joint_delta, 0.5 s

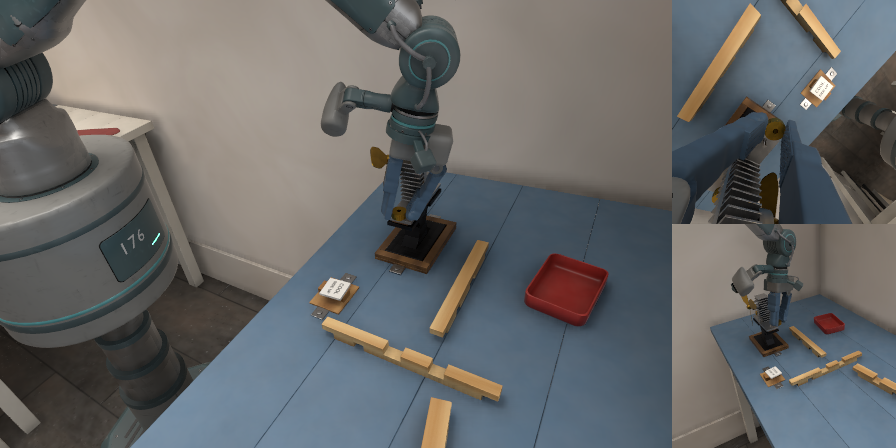R joints -7 54 79 1 60 -90, 624 73 940, -23 -1 -97, -97 -10 23, 22. Torso joints 278. Base. Camera 733 -509 1340, -28 77 -58, 96 25 -12

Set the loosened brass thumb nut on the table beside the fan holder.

R553593478481430460488 B500500500
